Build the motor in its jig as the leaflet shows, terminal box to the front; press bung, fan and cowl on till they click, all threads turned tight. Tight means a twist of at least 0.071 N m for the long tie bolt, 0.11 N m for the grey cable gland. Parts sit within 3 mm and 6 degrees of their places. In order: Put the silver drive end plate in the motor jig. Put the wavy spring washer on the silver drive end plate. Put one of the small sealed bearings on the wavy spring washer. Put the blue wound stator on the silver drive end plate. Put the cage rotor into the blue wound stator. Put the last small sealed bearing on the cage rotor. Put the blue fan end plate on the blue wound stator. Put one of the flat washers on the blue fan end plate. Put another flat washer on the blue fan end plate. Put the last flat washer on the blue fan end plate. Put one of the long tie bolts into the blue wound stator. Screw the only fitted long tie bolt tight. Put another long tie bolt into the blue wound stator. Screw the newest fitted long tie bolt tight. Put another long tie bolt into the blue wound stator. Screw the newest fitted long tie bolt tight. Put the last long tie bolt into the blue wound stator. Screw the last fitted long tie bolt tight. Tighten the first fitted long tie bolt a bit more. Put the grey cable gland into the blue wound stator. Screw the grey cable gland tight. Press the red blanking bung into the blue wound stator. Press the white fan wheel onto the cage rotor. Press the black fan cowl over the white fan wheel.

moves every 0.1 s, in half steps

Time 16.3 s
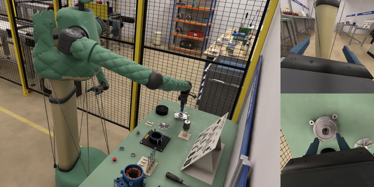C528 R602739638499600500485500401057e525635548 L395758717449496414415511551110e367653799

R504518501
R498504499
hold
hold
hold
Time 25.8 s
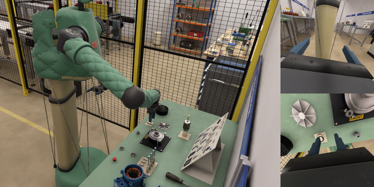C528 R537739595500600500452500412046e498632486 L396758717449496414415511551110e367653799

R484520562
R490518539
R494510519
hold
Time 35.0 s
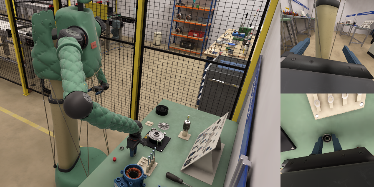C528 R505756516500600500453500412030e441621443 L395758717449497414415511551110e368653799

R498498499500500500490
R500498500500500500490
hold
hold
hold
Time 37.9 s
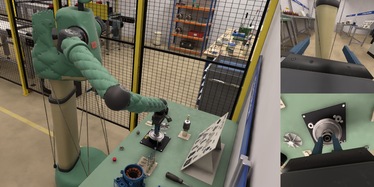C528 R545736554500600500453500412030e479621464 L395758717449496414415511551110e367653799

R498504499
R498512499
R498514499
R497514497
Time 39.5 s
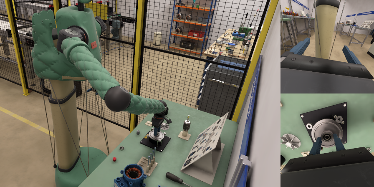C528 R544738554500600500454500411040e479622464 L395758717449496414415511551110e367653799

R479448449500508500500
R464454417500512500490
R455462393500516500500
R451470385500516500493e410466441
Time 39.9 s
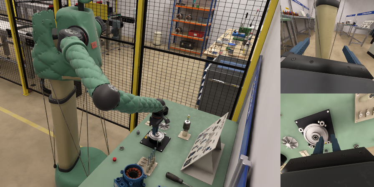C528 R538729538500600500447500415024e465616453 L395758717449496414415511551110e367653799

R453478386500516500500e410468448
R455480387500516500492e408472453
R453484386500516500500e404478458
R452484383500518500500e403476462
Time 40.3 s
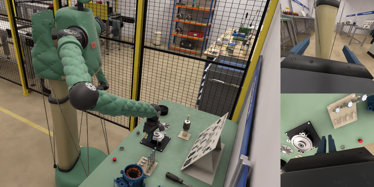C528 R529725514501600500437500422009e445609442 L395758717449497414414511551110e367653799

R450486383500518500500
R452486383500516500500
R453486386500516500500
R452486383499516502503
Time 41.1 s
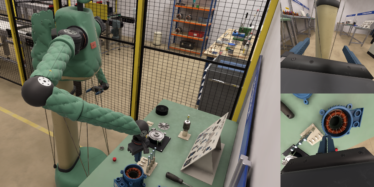C528 R510721466500600500421500439004e406602433 L395758717449497414414511551110e368653799

R475500439500508500500
R483502461500506500500
R491502482
hold
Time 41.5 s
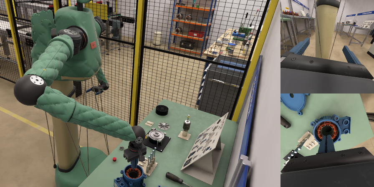C528 R506722457500600500418501443004e401601433 L395758716449497414414511551110e368653799

hold
hold
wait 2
R498494506
hold
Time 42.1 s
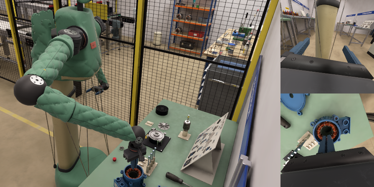C528 R506722457500600500418500443004e401601433 L395758717449497414415511551110e368653799

hold
hold
R498516506e521500500
R499536508
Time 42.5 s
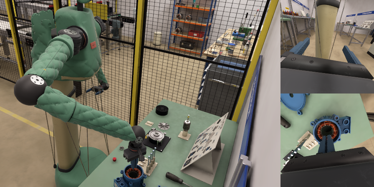C528 R506723457500600500418500443004e402601433 L395758717449497414414511551110e368653799

R503546505
R499552502
R497556501
R499554504
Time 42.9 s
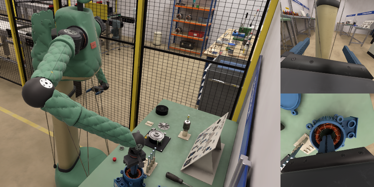C528 R506735458500600500418500443004e408604434 L395758717449497414415511551110e368653799

R497554503
R497552501
R497542501
R499530502500500500540
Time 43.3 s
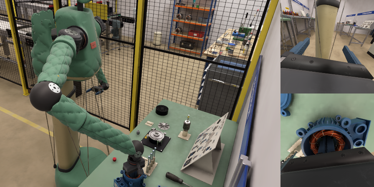C528 R506746458500600500418500443004e414608435 L395758717449497414415511551110e368653799

R499514502500500500540
R499502502498500499540
R499498504498500499540
R499498504500500500540
R499498504500500500540
R499498504500500500540
R499498504500500500540
R499498504500500500540
R499498504500500500540
R499498504500500500540
R499498504500500500540
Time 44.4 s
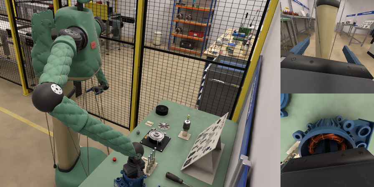C528 R506748458500600500418500443016e415609435 L395758717449497414415511551110e368653799

R499498504500500500540
R499498504500500500540
R499498504500500500540
R499498504500500500540
R499494504500500500540
R499472504500500500540
R498442506500500500540
R503398509498502499540
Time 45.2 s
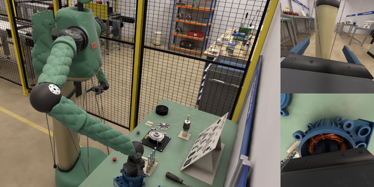C528 R506744458500600501418500443016e413608435 L396758716449497414414510551110e367653799

R506366514498504499540
R509358524498506499540
R513364532498508499540e468468496
R521374545500512500540e486474498
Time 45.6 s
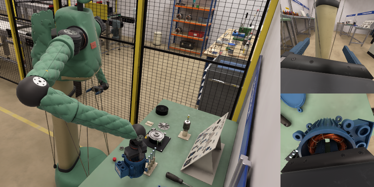C528 R507720463501600500415501447016e403601433 L395758717449497414414511551110e367653799

R528384555500518500540e501478498
R535400574500524500540e521488500
R541414589498528499540
R541438601497530501540
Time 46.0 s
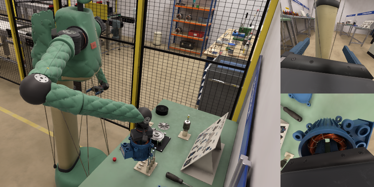C528 R514705478501600500406501465016e406599433 L395758716449497414414510551110e368653799

R541456608499532502540
R541474608500532500540
R539488605500532500540
R541498606499532502540e601514520
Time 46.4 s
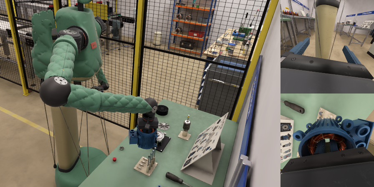C528 R523705501501600500401501490016e423601435 L395758717449497414415510551110e368653799

R539502605499530502540e605514526
R538506603499530502540e605518532
R538508605499530502540e602524535
R539510605500530500540e601526539
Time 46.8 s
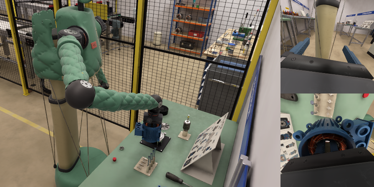C528 R532712522501600500401501514016e444606442 L395758716449497414415510551110e367653799

R538512603499530502540e601530545
R537514600499530502540e596530548
R537514600499530502540e594532554
R533518593501528503540e587532556
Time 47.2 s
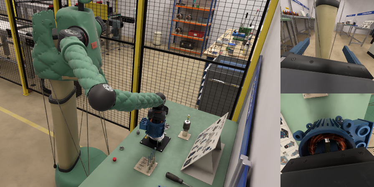C528 R540720543501600499407501537016e464614452 L395758717449497414414510551110e367653799

R530518581501524503540
R523518560502516501540
R511510537502508501540
R502496513501504503540
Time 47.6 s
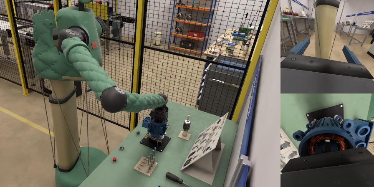C528 R545727555501600500412501547016e475622460 L396758717449496414415511551110e367653799

R497482501501500503540
R497478497502498501540
R499478497502498501540
R498480499501500503540
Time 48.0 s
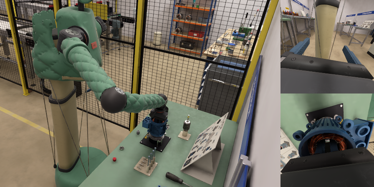C528 R544727554501600500412501547016e475622461 L395758717449497414414511551110e367653799

R500480500499500502540
R497480501499500502540
R497478501501500503540
R496478501501500503540
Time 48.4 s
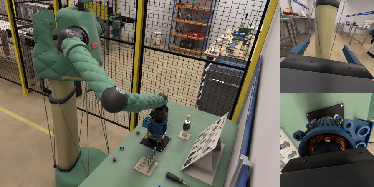C528 R545727555501600499412501547016e476622461 L395758717449496414414511551110e367653799

R496480499501500503540
R496480499501500503540
R498480499502500501540
R498480499502500501540
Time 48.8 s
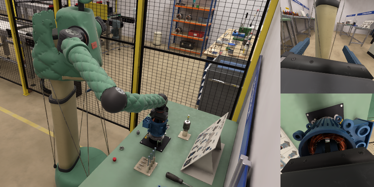C528 R545727554501600499412502547016e475622461 L395758717449496414415511551110e367653799

R496480501501500503540
R496480501501500503540
R497480501501500503540
R498480499501500503540
R498480499501500503540
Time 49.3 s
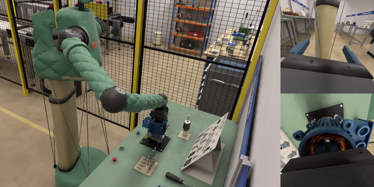C528 R545727555501600499412501547016e475622461 L395758717449496414415511551110e367653799

R498480499502500501540
R496480499502500501540
R496478499501500503540
R496478501501500503540
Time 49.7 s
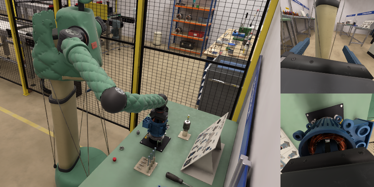C528 R545727554501600500412501547016e475622461 L395758717449497414415511551110e367653799

R497480501501500503540
R497482501501500503540
R498480499499500502540
R496478499499500502540
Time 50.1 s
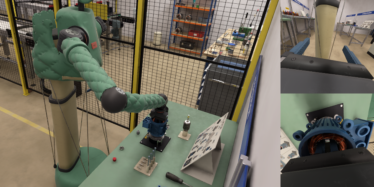C528 R545727554501600499412501547016e475622461 L395758717449496414414511551110e367653799

R496478499502500501540
R497480501502500501540
R497480501501500503540
R497480501501500503540
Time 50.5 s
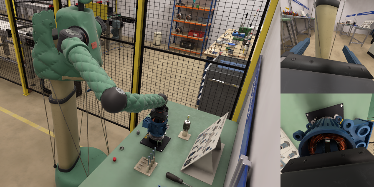C528 R545727555501600499412501547016e475622461 L395758717449497414414511551110e367653799

R498480499501500503540
R496480499501500503540
R496482499501500503540
R497490497501500503540
R497500497503500503540
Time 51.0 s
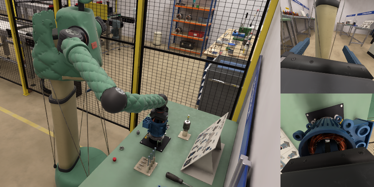C528 R545728554501600499412501547016e475623461 L395758717449496414415511551110e367653799

R497508497503500503540
R496510499501500503540
R496510501501500503540
R496506501501500503540e508502507
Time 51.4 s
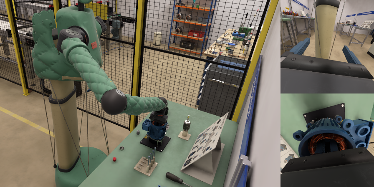C528 R544734554500600500412500547016e476626462 L395758717449497414415511551110e367653799

R498498499502500501540e509496505
R496498499500500500540e505500504
R497498497500500500540
R497498497500500500540
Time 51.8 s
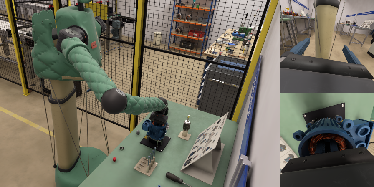C528 R545734554500600500412499547016e476625463 L395758717449496414415511551110e367653799

R497498497500500500540
R496498499500500500540
R496498499500500500540
R496498499500500500540
R496498499500500500540
R496498499500500500540
R496498499500500500540
R496498499500500500492
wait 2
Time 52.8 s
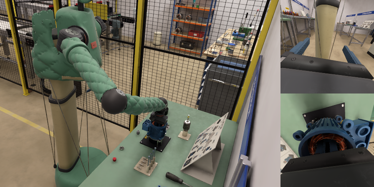C528 R544734554500600501412499547005e476625462 L395758717449496414414511551110e367653799

R499498497500498500500
R499498497
hold
hold
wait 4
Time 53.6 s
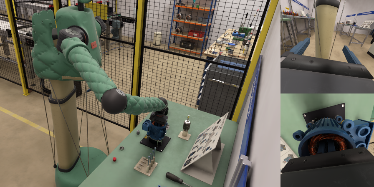C528 R545734554500600500411499546006e476625463 L395758717449496414415511551110e367653799

R497498495
hold
hold
hold
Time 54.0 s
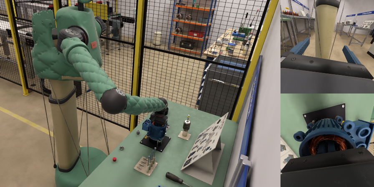C528 R544734554500600500411499546006e476625462 L395758717449496414415511551110e367653799

R497472497
R497446497
R499424497
R501416503500498500503e501460490
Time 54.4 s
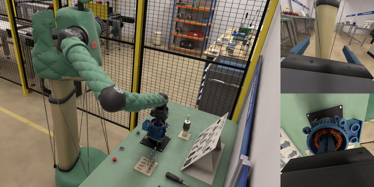C528 R545723553500600500411500546006e474621460 L395758717449496414415511551110e367653799

R517414506500492500500
R536422512500480500512
R570442523500460500500
R605456534500444500510
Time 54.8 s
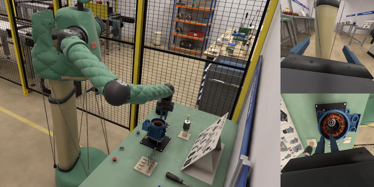C528 R556708557500600500404500526027e479614462 L395758717449497414414511551110e367653799

R619472541500438500500e587486570
R619478541500436500500e587484576
R617480540499434497500
R612480536499436497500
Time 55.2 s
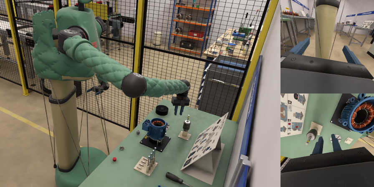C528 R581705566499600500402499480028e497610477 L396758717449496414415511551110e367653799

R599486532501444498500
R586492526501452498503
R563500518501464498500
R540506513501476498500
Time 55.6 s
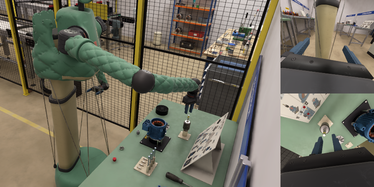C528 R598704572500600500413500450031e507611490 L395758717449496414415511551110e367653799

R517504506
R504500499
hold
hold
